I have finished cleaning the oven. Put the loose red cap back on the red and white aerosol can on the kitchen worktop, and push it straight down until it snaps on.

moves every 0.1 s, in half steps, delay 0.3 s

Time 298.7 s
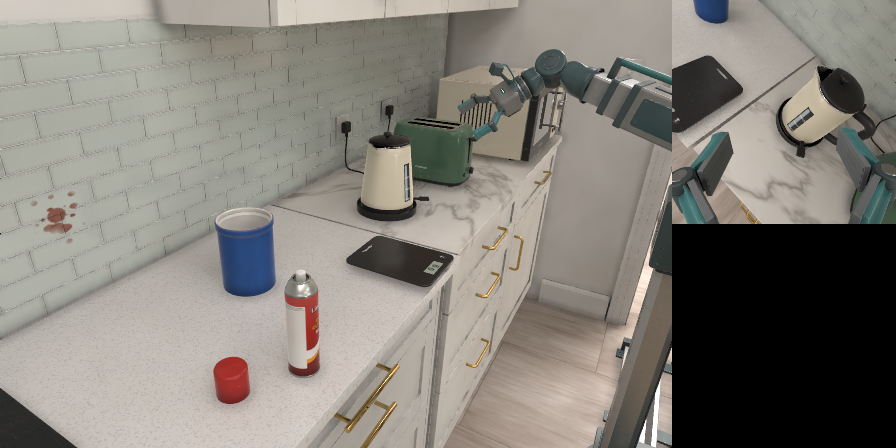C525 R584572559420559510484463591096e646545536

hold
B502500500
B505500500
B511500500
B518500500
B524500500
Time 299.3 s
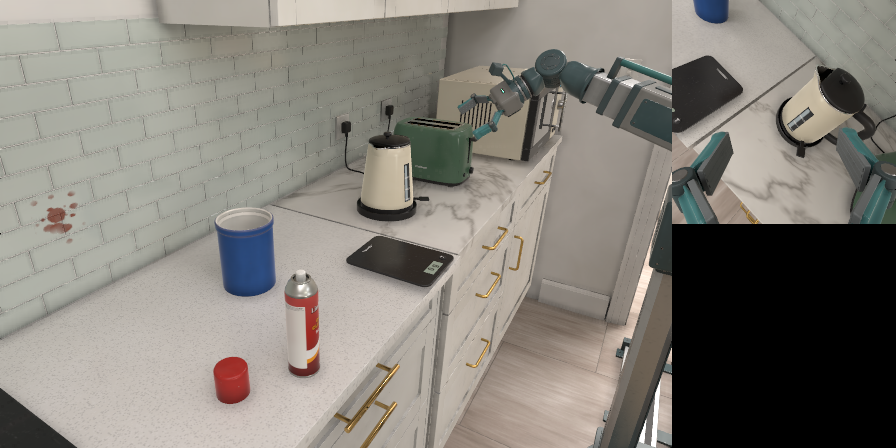C525 R584572559419559510484463591096e646545536

B529500500
B535500501
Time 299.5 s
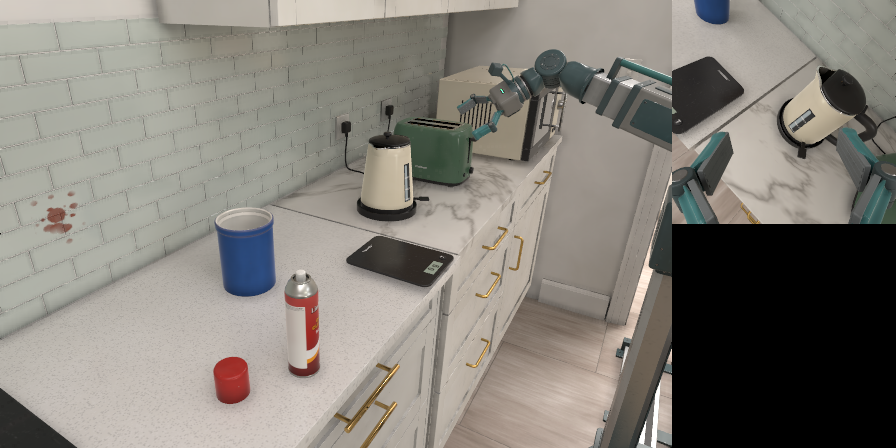C525 R583572558419559510484463591096e645545534

B540500501
B545500501
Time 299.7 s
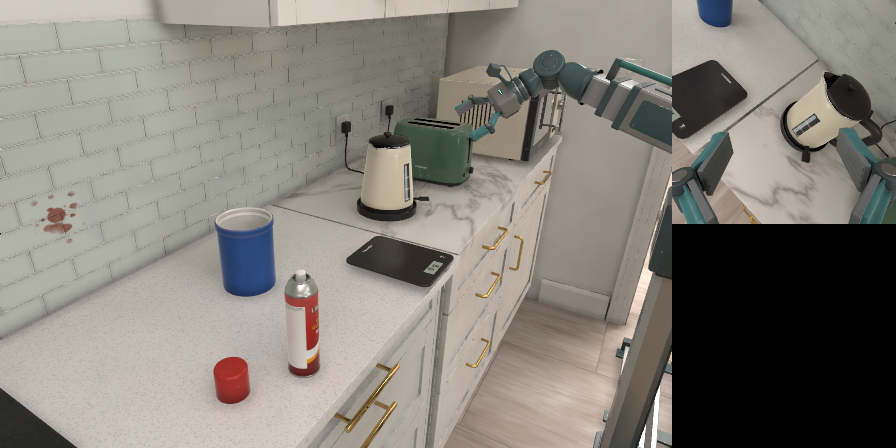C525 R580572554419559510484463591096e642545530

B550500500
B555500500
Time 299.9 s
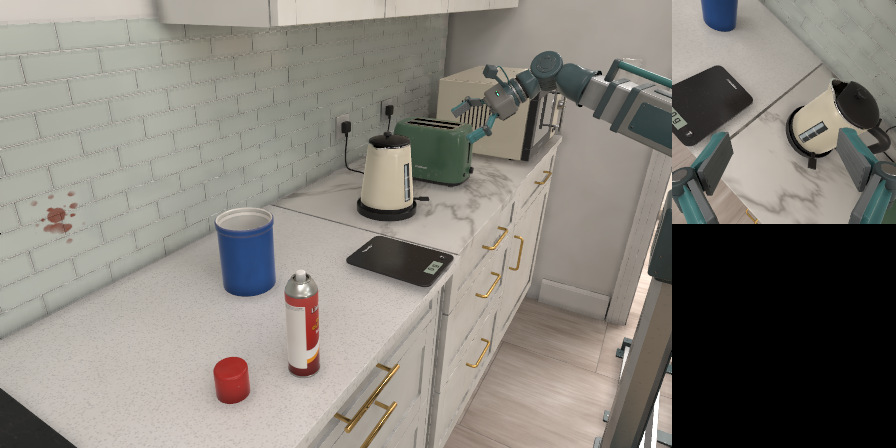C525 R577572548419559509484463591096e639545525

B559500501
B562500501
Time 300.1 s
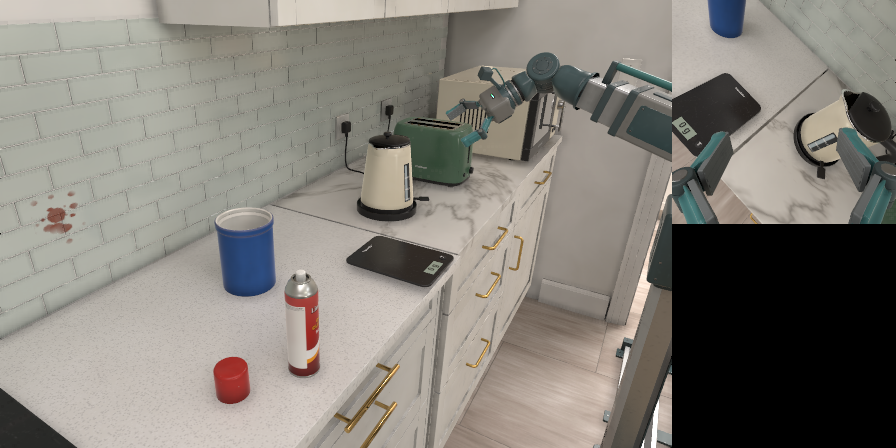C525 R571572540419559509484463591096e634545517

B566500501
B569499500
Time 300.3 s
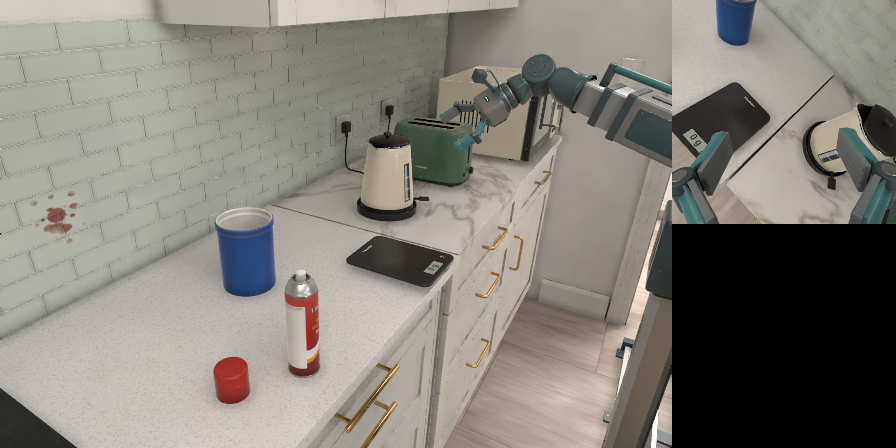C525 R565572531419559509484463591096e627545508

B572499501
B574500501
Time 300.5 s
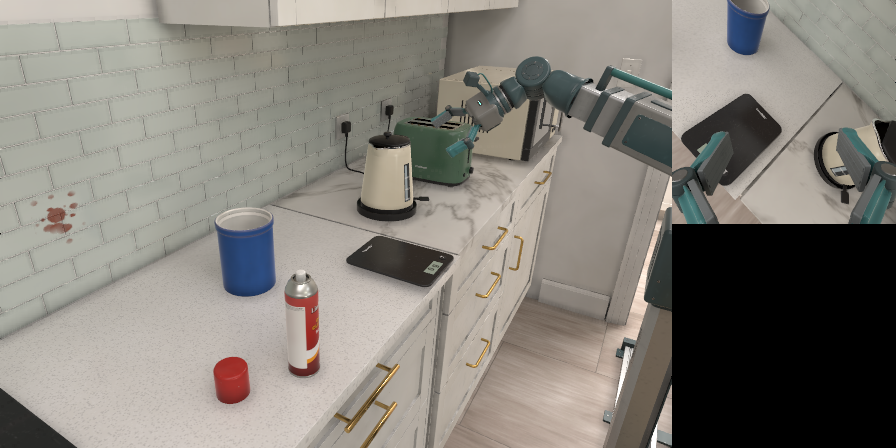C525 R558572520419559509483463591096e620545497

B576500501
B577500501
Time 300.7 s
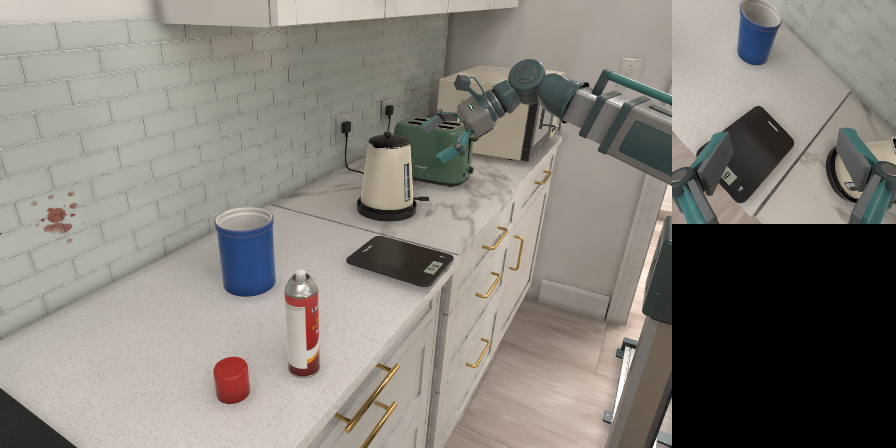C525 R551572508419558509483463591096e613545485

B578500501
B579499501
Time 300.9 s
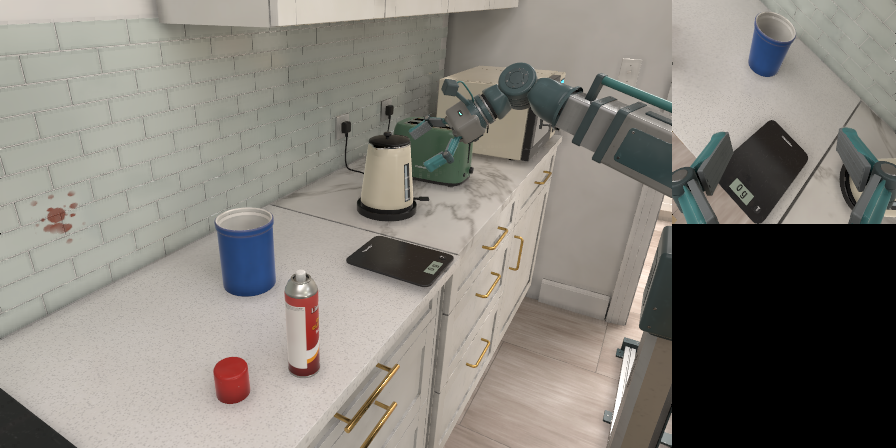C525 R544572499419559509483463591096e604545473

B579499500
B578499501
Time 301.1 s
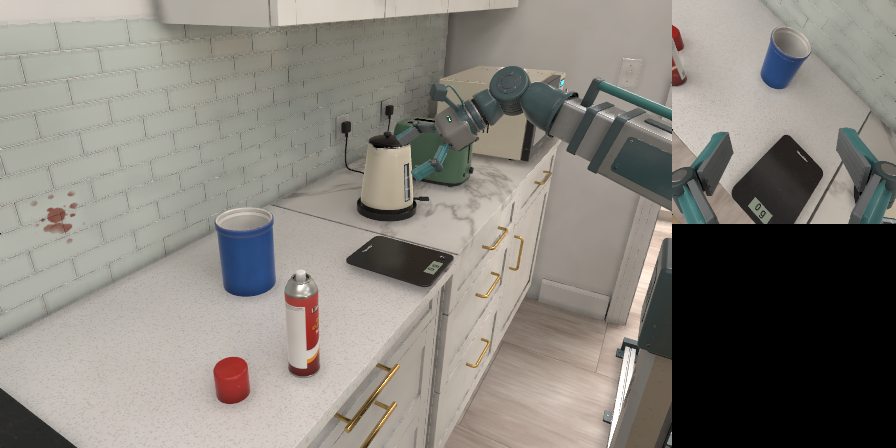C525 R533572482419559509483463591096e596545459

B577499501
B576500501
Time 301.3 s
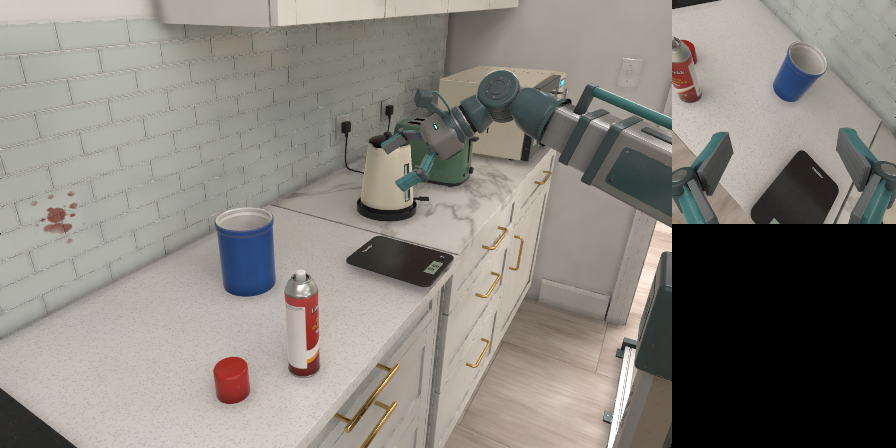C525 R524572468419558509483463591096e586545446

B575500500
B572499501
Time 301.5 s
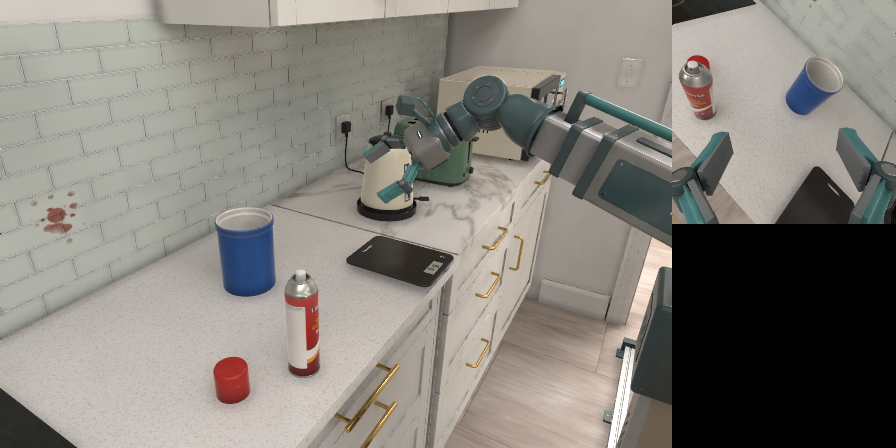C525 R515572455419559509483463591096e578545432

B570499501
B566499501
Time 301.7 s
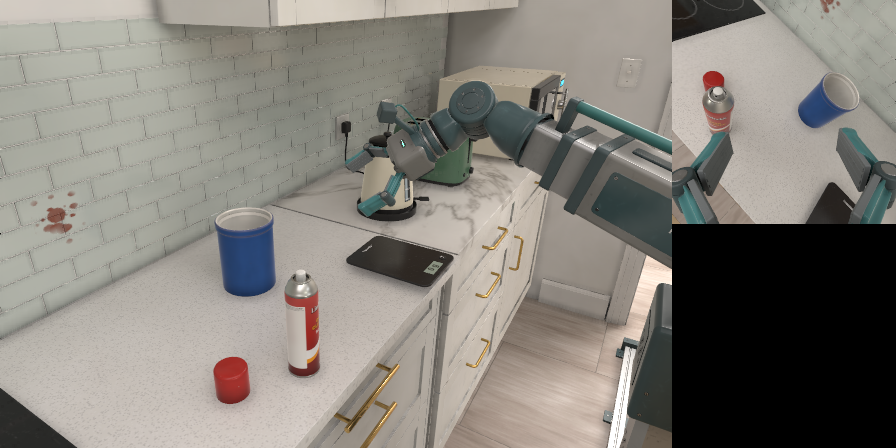C525 R509572445419559509483463591096e569545419

B563499500
B559499501
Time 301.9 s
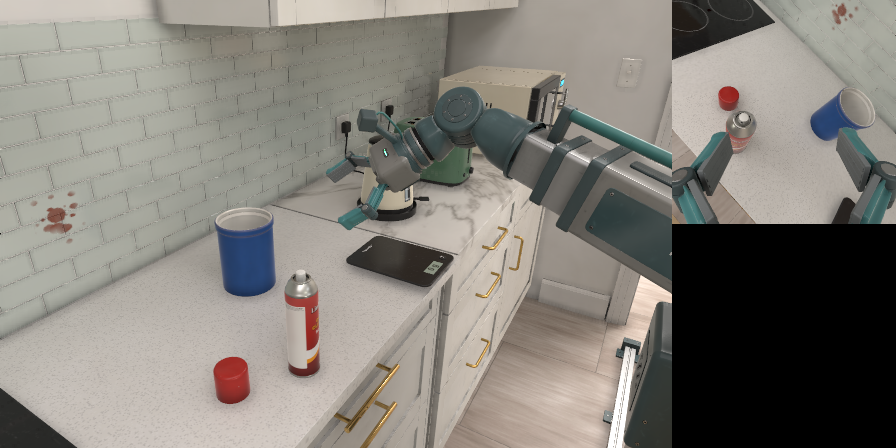C525 R498572428419559509483463591096e561545406

B555499501
B551500501
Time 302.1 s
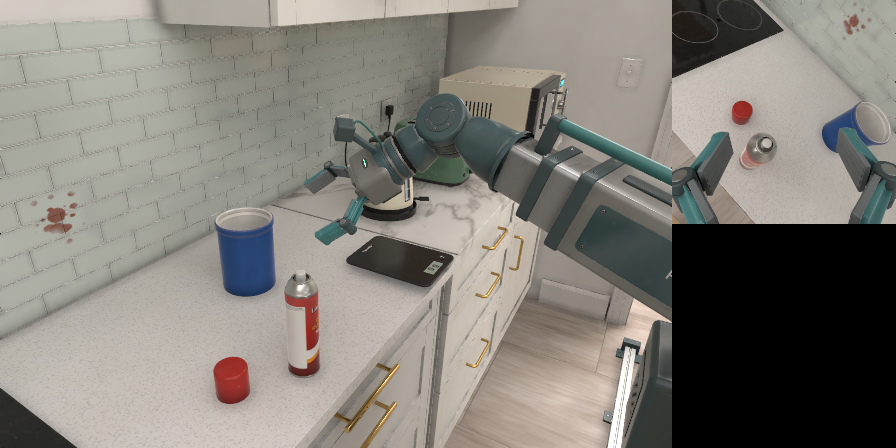C525 R490572417419559509483463591096e553545394

B546500500
B541499500
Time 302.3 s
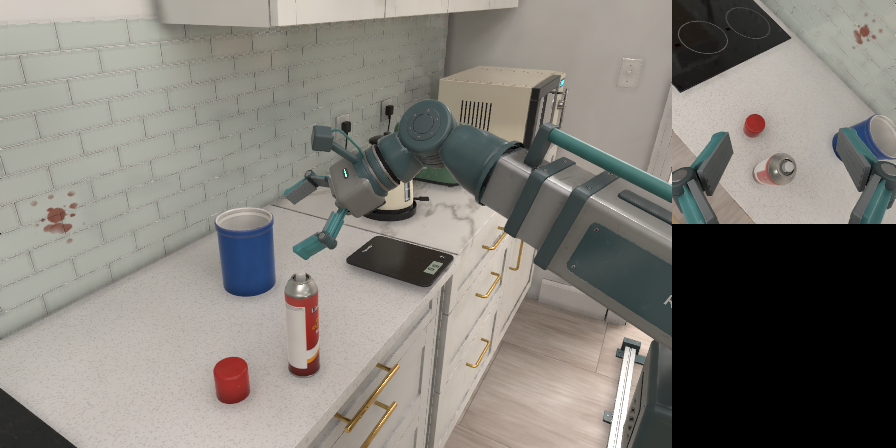C525 R484572406419559509483463591096e546545384

B535499500
B530500500
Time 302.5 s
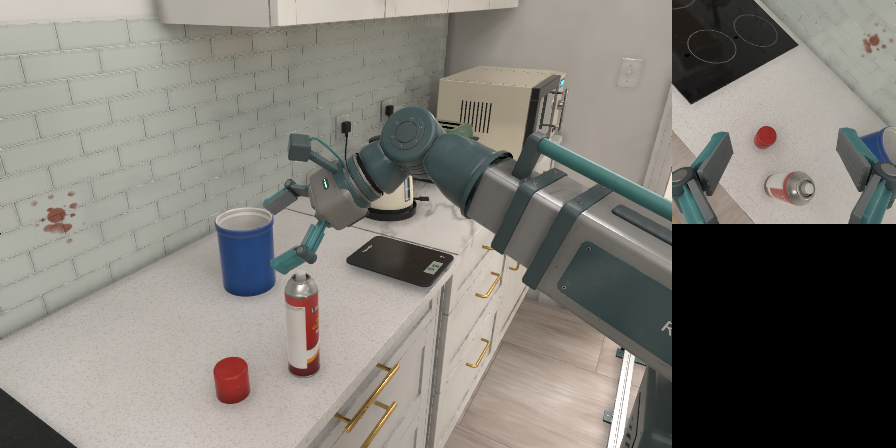C525 R478572397419559508482463591096e540545375

B524500500
B518499500
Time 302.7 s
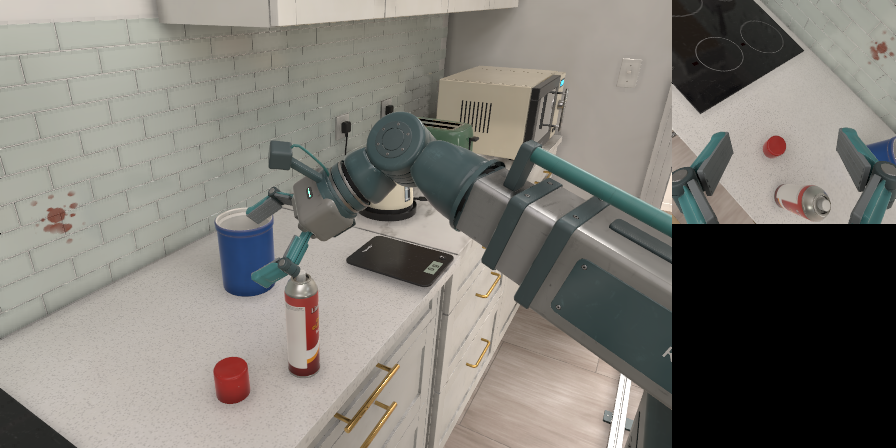C525 R473572390419559508482463591096e535545368

B512499501
B506500501
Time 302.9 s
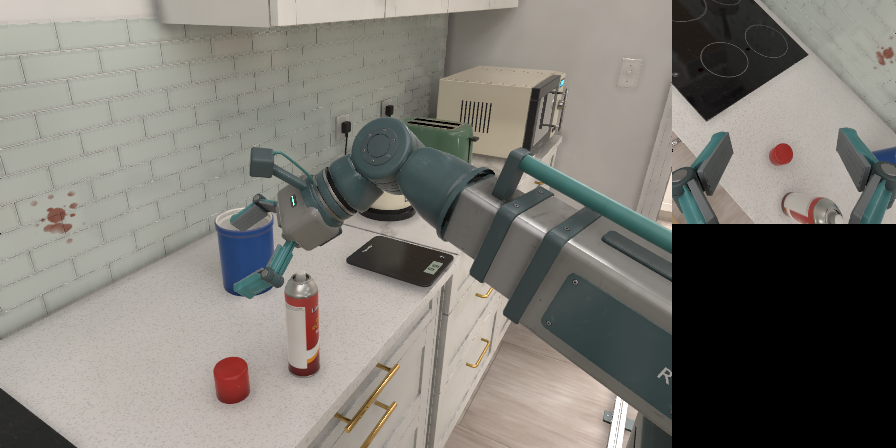C525 R470572386419559508482463591096e532545362

hold
hold
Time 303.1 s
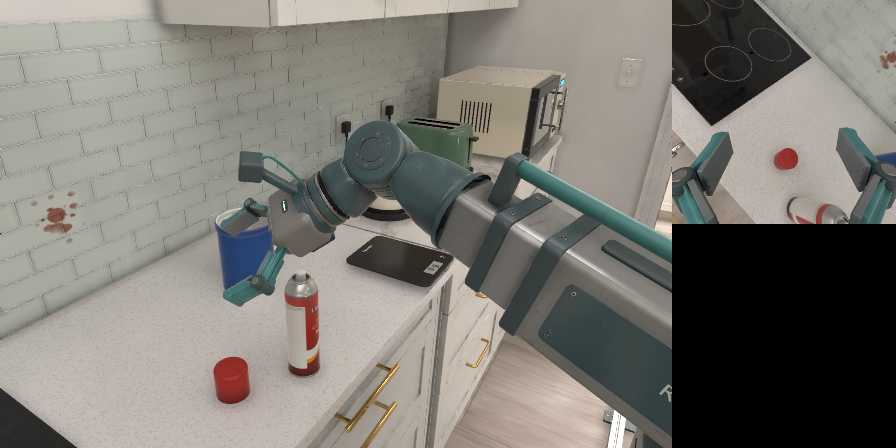C525 R467572381419559508482463591096e530545359

hold
hold
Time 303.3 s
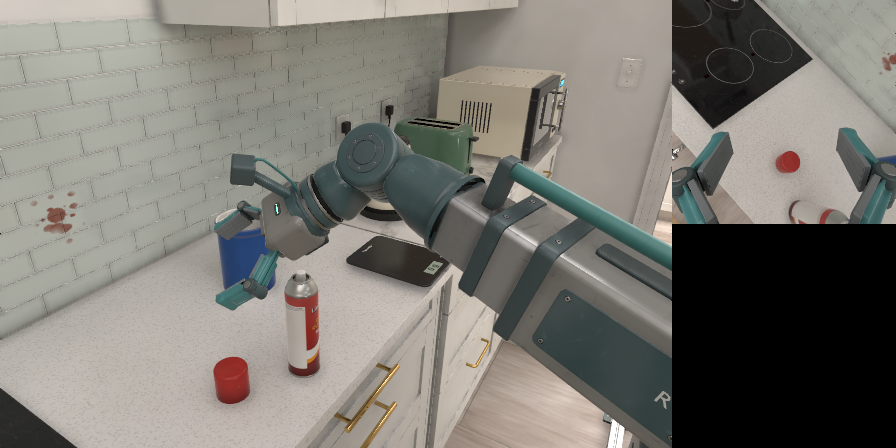C525 R466572380419559508482463591096e529545358

hold
hold
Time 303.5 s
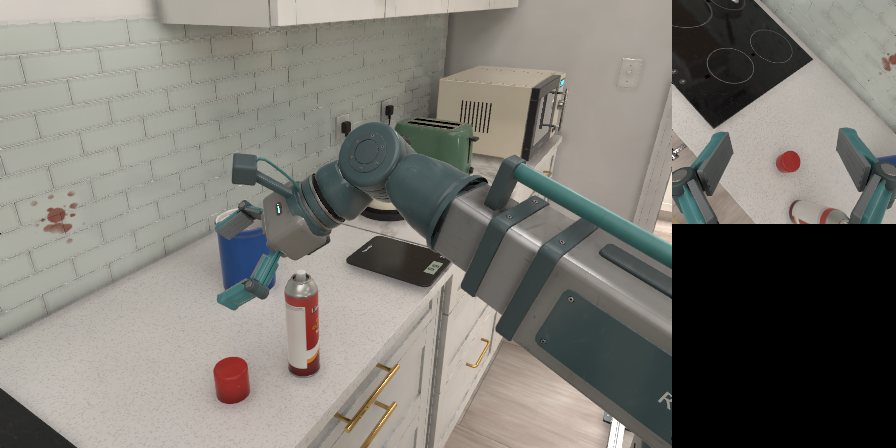C525 R466572380419559508482463591096e529545358

R498502501500502500482
R493512511496506498500
